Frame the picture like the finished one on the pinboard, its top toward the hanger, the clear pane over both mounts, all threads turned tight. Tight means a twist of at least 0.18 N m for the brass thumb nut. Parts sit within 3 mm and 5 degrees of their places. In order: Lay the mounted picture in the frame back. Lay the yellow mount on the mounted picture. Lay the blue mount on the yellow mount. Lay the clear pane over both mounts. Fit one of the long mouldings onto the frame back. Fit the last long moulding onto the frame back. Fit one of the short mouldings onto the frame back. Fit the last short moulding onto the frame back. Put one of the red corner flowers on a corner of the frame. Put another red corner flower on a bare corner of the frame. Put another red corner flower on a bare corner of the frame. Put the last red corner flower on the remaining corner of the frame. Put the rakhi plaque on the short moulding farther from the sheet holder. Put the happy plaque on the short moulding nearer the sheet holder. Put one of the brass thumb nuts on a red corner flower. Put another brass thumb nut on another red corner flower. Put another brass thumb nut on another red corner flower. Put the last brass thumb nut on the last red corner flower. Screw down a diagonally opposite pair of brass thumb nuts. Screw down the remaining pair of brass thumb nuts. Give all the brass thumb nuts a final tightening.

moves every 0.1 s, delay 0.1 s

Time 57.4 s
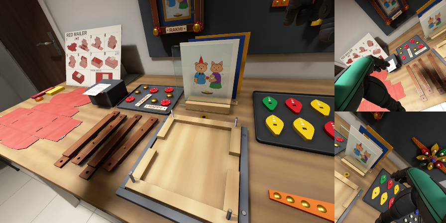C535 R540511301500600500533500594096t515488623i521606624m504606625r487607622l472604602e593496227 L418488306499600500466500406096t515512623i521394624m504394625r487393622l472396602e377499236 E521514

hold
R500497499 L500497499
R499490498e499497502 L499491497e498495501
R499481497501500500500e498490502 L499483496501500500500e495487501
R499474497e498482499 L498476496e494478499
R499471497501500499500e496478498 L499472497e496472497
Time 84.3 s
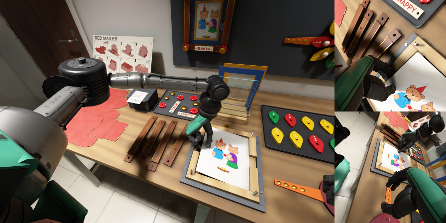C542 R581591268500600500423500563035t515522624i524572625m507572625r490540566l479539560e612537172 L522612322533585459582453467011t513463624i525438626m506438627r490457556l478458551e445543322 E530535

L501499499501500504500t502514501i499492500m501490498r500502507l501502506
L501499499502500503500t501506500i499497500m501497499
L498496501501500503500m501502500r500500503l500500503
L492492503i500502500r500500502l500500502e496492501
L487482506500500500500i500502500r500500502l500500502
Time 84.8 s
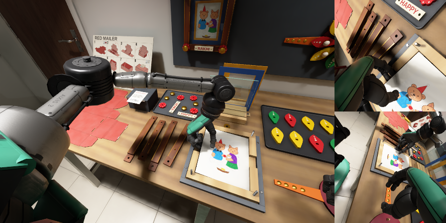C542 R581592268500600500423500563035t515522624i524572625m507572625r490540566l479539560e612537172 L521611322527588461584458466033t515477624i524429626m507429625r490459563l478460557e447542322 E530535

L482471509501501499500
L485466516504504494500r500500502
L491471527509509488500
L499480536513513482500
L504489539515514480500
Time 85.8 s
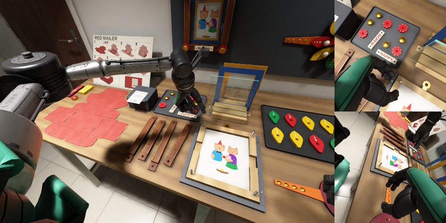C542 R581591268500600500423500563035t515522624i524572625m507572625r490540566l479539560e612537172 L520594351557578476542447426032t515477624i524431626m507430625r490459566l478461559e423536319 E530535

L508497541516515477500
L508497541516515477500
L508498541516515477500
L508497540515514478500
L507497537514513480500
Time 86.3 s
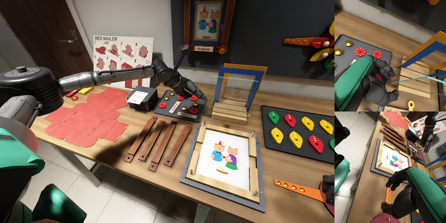C542 R581592268500600500423500563035t515522624i524572625m507572625r490540566l479539560e612537173 L525592371577559475501461408032t515477624i524431626m507430625r490459566l478461559e416543316 E530535

L508497535514512481500
L508497535513511482500e521541500
L508498536513511482500e531549498
L512501533512510483500e545547498
L521504529510509485500e560535500
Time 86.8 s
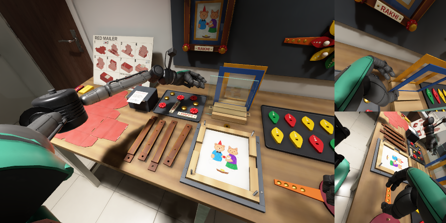C542 R581591268500600500423500563035t515522624i524572625m507572625r490540566l479539560e612537172 L529589388586539468471487405032t515477624i524431626m507430625r490459566l478461559e424558316 E530535

L529508521508507488500e568518502
L533511510
L530508503502501497500
L517505500
hold
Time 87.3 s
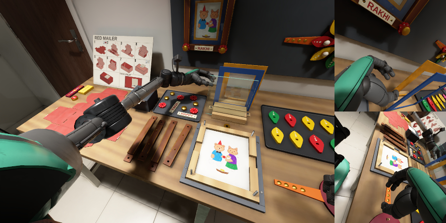C542 R581591268500600500423500563035t515522624i524572625m507572625r490540566l479539560e612537172 L542592395588530464462500407032t515477624i524431626m507430625r490459566l478461559e451566316 E530535

hold
L500500500
Li500502499
L507500497t500496500i500506499m500504500
L515500494499500500500i500505500
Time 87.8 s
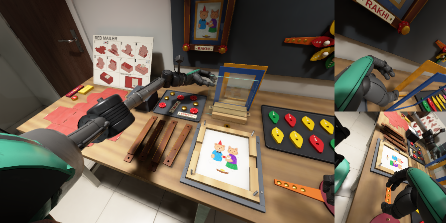C542 R581591268500600500423500563035t515522624i524572625m507572625r490540566l479539560e612537172 L543592395588530464463500407031t515477624i524432625m507430625r490459566l478461559e454566316 E530535

L522501491t500496500m500504500
L524501491499500501500t500496500i500503500m500504500
L517501493499500501500t500496500m500504500
L508500496t500499500i499500500m500501500
Lt500497499i500502499m500501499r500500499
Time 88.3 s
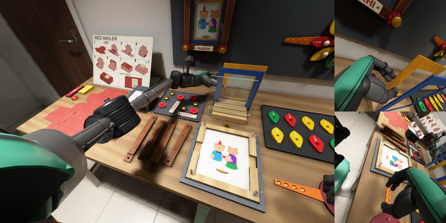C542 R581591268500600500423500563035t515522624i524572625m507572625r490540566l479539560e612537172 L552593392588530464462498407018t515470624i524438625m507437625r490459566l478461559e458566315 E530535

Lt500498500i500501500m500501500r500501500
Lt500497500r500500499
Lt500499501i500501501m500502501r500501500
Lt500497500i500504500m500504500
Lt500496500m500505500r500500501
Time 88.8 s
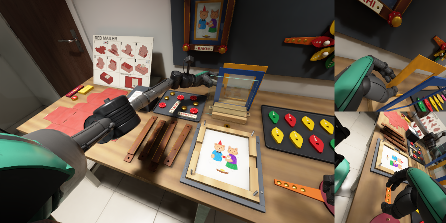C542 R581591268500600500423500563035t515522624i524572625m507572625r490540566l479539560e612537172 L552593392588530464462498407013t515467624i524440625m507439625r490460566l478461559e458566315 E530535

Lt500495500i500505500m500505500
Lt500496500i500504500m500505500
Lt500496500i500504500m500505500
Lt500496500i500505500m500505500
Lt500499500i500503500m500501500
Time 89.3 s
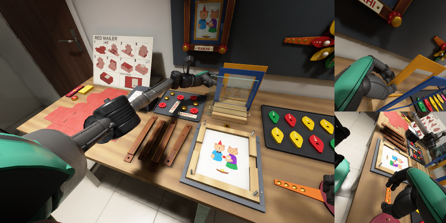C542 R581591268500600500423500563035t515522624i524572625m507572625r490540566l479539560e612537172 L552593392588530464462498407002t515462625i524446625m507446626r490460566l478461559e458566315 E530535

Lt501487495i498505498m499506497r500500498l501500499
Lt503475489i497510495m498510494r500500497l501500497
L500496500t504470485i497513493m498513492r500500497
L500485500t504472486r500500497
L500469500t504472486i497514494m501514492r500500497l500500498
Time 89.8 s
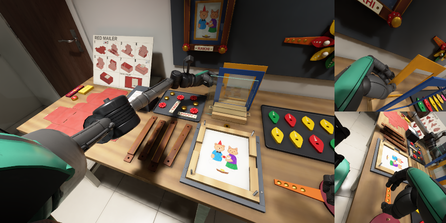C542 R581591268500600500423500563035t515522624i524572625m507572625r490540566l479539560e612537172 L552592392588530464463498407000t515459624i524447625m502447625r490460563l479460556e458566315 E530535

L500452500r500500497l500500498
L499441499r500500497l500499498e479477511
L499435499e481471511
L500433500t502472486i496515493m497513493r500499497l500499498e487468510
L500432500e493468508
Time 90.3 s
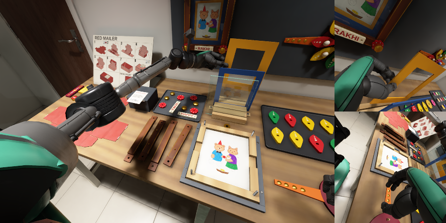C542 R581591268500600500423500563035t515522624i524572625m507572625r490540566l479539560e612537172 L552563391588531464463498407000t516459624i524447625m508448625r490460559l479459553e448555320 E530535

L500432500e497468506
L499432500r500499498l500499498e500467504
L499434496499500501500
L495440487495499503500
L490453474490498507500r499498499
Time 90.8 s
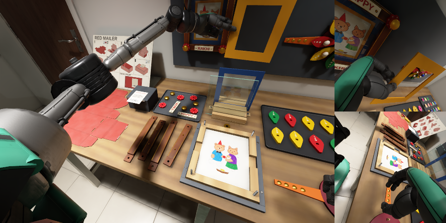C542 R581591268500600500423500563035t515522624i524572625m507572625r490540566l479539560e612537172 L552533390588531464463496407000t516459624i523447625m509448625r490459556l478458551e447541322 E530535

L484476459483496512500
L480496449478495515500e459476494
L477508444475494517500
L477509443475494517500
L478510443475495517500
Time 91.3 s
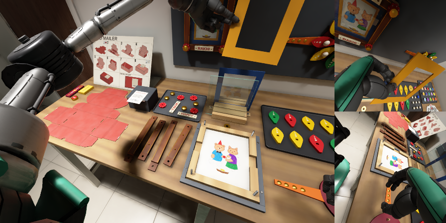C542 R581591268500600500423500563035t515522624i524572625m507572625r490540566l479539560e612537172 L543527368583538460476460412000t516459624i523447625m509448625r490457556l478458551e431529321 E530535

L479514444475495517500
L479522446475496517500e484494494
L481533450476496517500e487497495
L483546459478497515500
L486554467481497514500
